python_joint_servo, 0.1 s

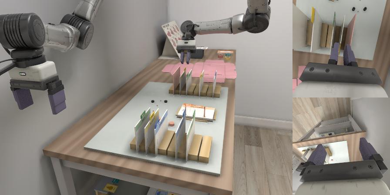R joints 35 15 -25 76 26 -103 20, 580 -222 1005, 0 0 -100, 0 -100 0, 94. L joints -37 14 -96 93 -73 -92 103, -170 -16 928, 58 0 -82, 0 -100 0, 18. Torso joints 641. Base. Camera 949 199 1224, -85 -34 -40, -34 94 -6
right.servo_j([0.604, 0.262, -0.434, 1.325, 0.458, -1.791, 0.345])
right.gripper.move(0.094)
left.servo_j([-0.649, 0.244, -1.669, 1.616, -1.272, -1.605, 1.790])
left.gripper.move(0.018)
torso.move(0.641)
base.move(0.000, 0.000, 0.000)

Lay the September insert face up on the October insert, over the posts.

left.servo_j([-0.625, 0.227, -1.656, 1.535, -1.248, -1.568, 1.846])
